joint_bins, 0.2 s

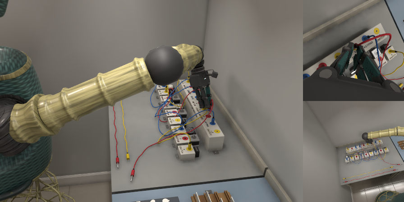R joints 116 21 56 83 -81 -87 117, 872 -140 137, 11 -40 -91, -90 -43 8, 12. Torso joints 584. Base. Camera 175 -1055 810, 36 78 -51, 91 -42 1

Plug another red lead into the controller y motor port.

127 128 128 128 128 129 128 0 128 128 128 128
